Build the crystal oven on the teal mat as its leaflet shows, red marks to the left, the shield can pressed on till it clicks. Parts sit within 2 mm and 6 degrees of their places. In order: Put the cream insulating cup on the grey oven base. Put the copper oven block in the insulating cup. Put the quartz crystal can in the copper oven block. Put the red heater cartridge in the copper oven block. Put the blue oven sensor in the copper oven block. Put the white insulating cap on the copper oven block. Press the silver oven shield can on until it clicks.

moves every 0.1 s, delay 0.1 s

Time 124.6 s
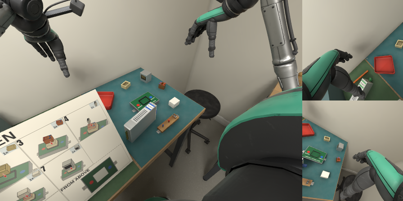C545 R541549370499600501448499585096t515488623i521606624m504606625r487607622l472604602e591562306 L425558350500600501552501415096t515512623i521394624m504394625r487393622l472396602e405548259

hold
Rm500498500
Ri498500500m500481499r500489501l500498501
Ri496500500m500456485r500458494l502476507
Ri495500500m502444462r502436467l506446496
Rm502458456r503448447l507439468
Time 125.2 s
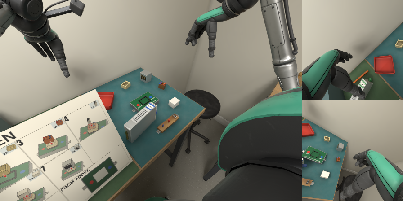C545 R541549370499600501448499585086t515488623i518605624m504573618r487578620l473590608e591562306 L425558350500600501552501415096t515512623i521394624m504394625r487393622l472396602e405548259

Ri498500500m502482468r502476456l504462454
Rl502488463
Rm500499494l500500483
Rm500500496r500501495l501500494
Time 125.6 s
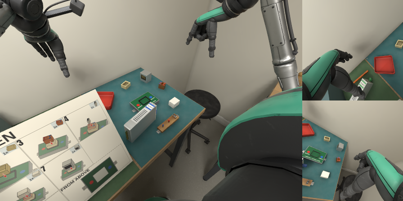C545 R541549370499600501448499585072t515488623i516605624m506544578r490539571l478539563e591562306 L425558350500600501552501415096t515512623i521394624m504394625r487393622l472396602e405548259

Rr500501496 L495498496
L486495489e484494489
L474491480e475492480
L464487471e471495474
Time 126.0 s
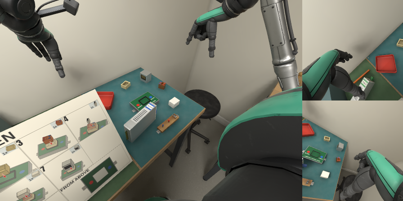C545 R541549370499600501448499585072t515488623i516605624m506544575r490540567l479539559e591562305 L419556346499600501552501415096t515512623i521394624m504394625r487393622l472396602e399546254

L458484467
L457485466
L457484467
L458485466
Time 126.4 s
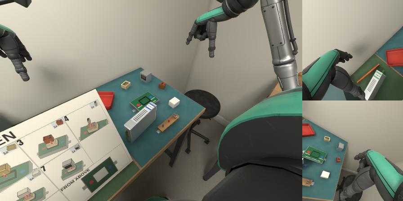C545 R541549370499600501448499585072t515488623i516605624m506544575r490540567l479539559e591562306 L405551334500600501552501415096t515512623i521394624m504394625r487393622l472396602e391546245

L463487470
L471489477
L482493486
L492497494
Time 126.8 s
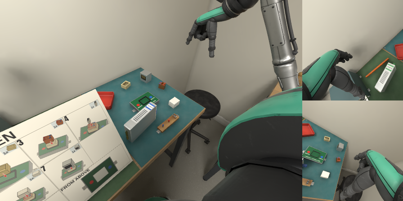C545 R541549370499600501448499585072t515488623i516605624m506544575r490540567l479539559e591562306 L390545323500600501552501415096t515512623i521394624m504394625r487393622l472396602e384546233

hold
hold
hold
R500499499 B501496500
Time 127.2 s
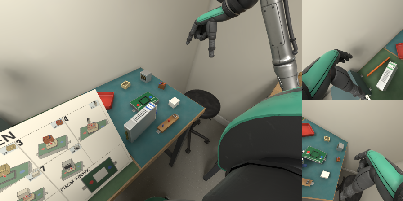C545 R541549370499600501448499585072t515488623i516605624m506544575r490540567l479539559e591562306 L390545322500600501552501415096t515512623i521394624m504394625r487393622l472396602e383546233

B503487500
B506474500
B509462500
B511452500
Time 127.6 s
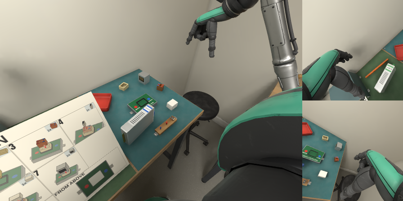C544 R541548370500600501448499585072t515488623i516605624m506544575r490540567l479539559e592562307 L390546322500600501552501415096t515512623i521394624m504394625r487393622l472396602e385546234

B513444500
B514439500
B515437500
B514440500
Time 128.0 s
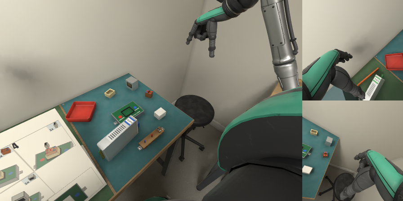C545 R541549370499600501448499585072t515488623i516605624m506544575r490540567l479539559e591562306 L390545322500600501552501415096t515512623i521394624m504394625r487393622l472396602e383546233

B513444501
B511452500
B509462500
B506475500
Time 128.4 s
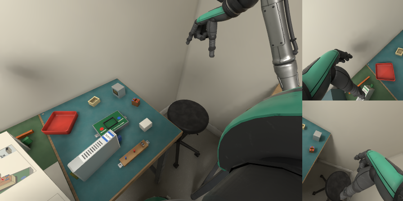C545 R541549370499600500448499585072t515488623i516605624m506544575r490540567l479539559e590562305 L389545322499600500552501415096t515512623i521394624m504394625r487393622l472396602e382546232

B503488500
hold
hold
hold
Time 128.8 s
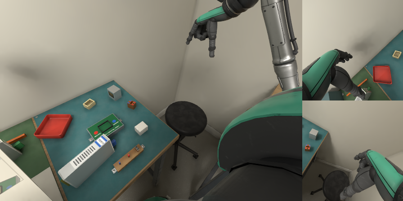C545 R541549370499600501448499585072t515488623i516605624m506544575r490540567l479539559e591562306 L390545322500600501552501415096t515512623i521394624m504394625r487393622l472396602e383546233

hold
hold
R491506501500499500500t500505501i500496501e504496498
R478511499500497500500t500510501i500490501e507492497
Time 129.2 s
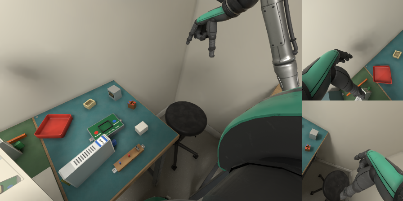C545 R541549370499600501448499585072t515488623i516605624m506544575r490540567l479539559e591562305 L390545322500600501552501415096t515512623i521394624m504394625r487393622l472396602e383546233

R464518498500496500500t500512501i500489501e504492500
R455523498500495500500t500513500i500487500e498496505
R450526499500494500500t500513500i500487500e492499510
R450527500500494501500t500513500i500488500
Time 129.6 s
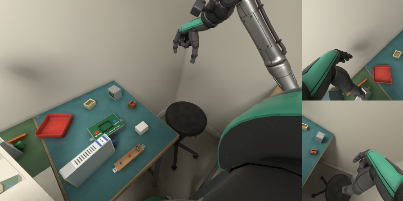C545 R523558370500600500442500581046t515505624i516588625m506544575r490540567l479539559e592559308 L390546322500600501552501415096t515512623i521394624m504394625r487393622l472396602e384546233

R450527500500494501500t500511500i500489500m500500499r500500499
R449527499501494501500t500502500i500498500
R449526499501494501500t500506500i500493500
R448526499500494501500t500499500i500501500
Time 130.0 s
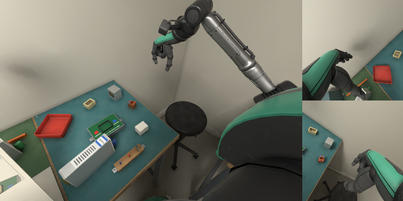C545 R503569370500600500435500576033t515513624i516579625m506544574r490540566l479539559e582563313 L390545322500600501552501415096t515512623i521394624m504394625r487393622l472396602e384546233

R449526500500494501500
R449527500501494501500t500498500
R449527499501494501500
R449526499501494500500
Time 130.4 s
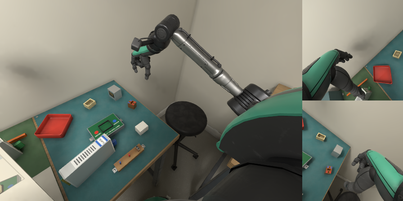C545 R485579369500600500430500571034t515513624i516580625m506544574r490540566l479539559e571568317 L390545322500600501552501415096t515512623i521394624m504394625r487393622l472396602e384546233

R449526499501494500500
R449526499501494500500
R449527499501494501500
R449526500501494501500
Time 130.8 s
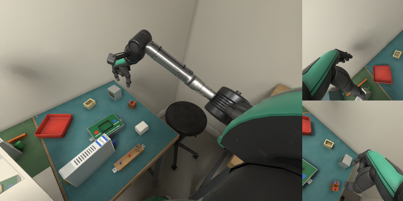C545 R464590369500600500424501565034t515513624i516580625m506544574r490540566l479539559e556573319 L390545322500600501552501415096t515512623i521394624m504394625r487393622l472396602e384546233

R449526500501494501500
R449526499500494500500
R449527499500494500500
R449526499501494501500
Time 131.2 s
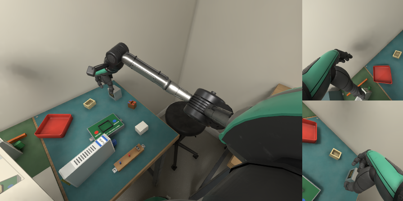C545 R444601369501600499418501558034t515513624i516580625m506544574r490540566l479539559e539575319 L390545322500600501552501415096t515512623i521394624m504394625r487393622l472396602e384546233

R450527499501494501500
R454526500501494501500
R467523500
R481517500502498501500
